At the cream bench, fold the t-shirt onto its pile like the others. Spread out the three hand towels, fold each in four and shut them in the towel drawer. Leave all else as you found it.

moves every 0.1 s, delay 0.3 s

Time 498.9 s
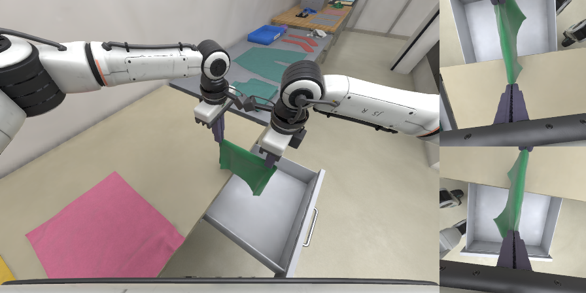C550 R539604320506599509556489582002e606546289 L501604345506599509445511418002e431528305 E500550

R527501495502500498500 L527501495502500498500
R526504496502500498500 L526504496503500499500
R525508497502500498500 L525508497503500499500e520502499
R524513497503500498500 L524513497503500498500e519504499
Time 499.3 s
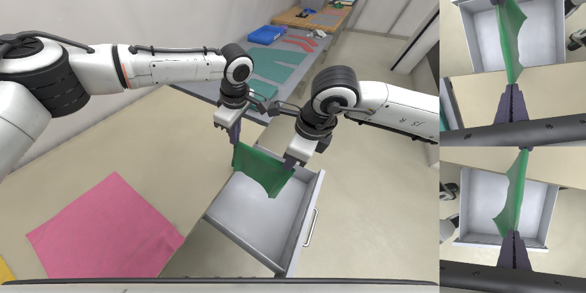C550 R552604318508599512555486582002e615545280 L514604343509599512445515418002e439529305 E500550

R524516497503500498500 L523515497503500497500
R523518497503500498500 L523518497503500498500
R521520497503500498500 L522520498503500498500
R521521498 L521522498503500498500
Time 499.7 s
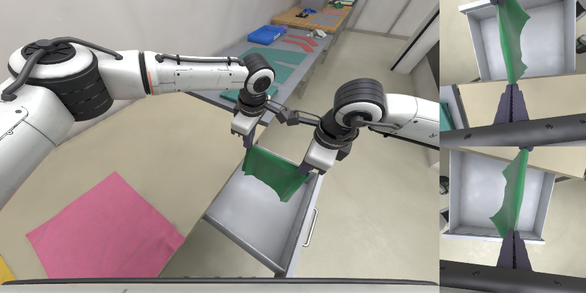C550 R561609317511598516554481582002e622546271 L523609342510598516445519418002e448532305 E500550

R519520498502500499500 L519520498502500498500
R511512499502500499500 L511512499
R503504499 L503503500501500499500
R500500500
